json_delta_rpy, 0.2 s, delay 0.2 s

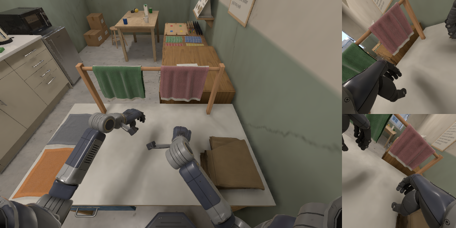R 449 -31 1003, 20 -3 -98, 97 -13 21, 36, tips 15 21 124, 21 72 125, 4 73 125, -12 73 122, -28 75 110. L 546 167 1004, 18 -9 -98, -87 45 -20, 36, tips 15 -21 124, 21 -73 125, 4 -72 125, -13 -73 122, -27 -75 109. Base. Head 0 48. Camera 112 1 1571, 67 0 -74, 0 -100 0

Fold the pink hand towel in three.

{"right": {"position": {"x": 8.1, "y": -8.0, "z": 3.2}, "rotation": {"roll": 2.9, "pitch": -1.3, "yaw": -0.8}}, "left": {"position": {"x": 5.5, "y": -0.8, "z": 4.1}, "rotation": {"roll": -3.5, "pitch": -0.4, "yaw": 1.7}}}
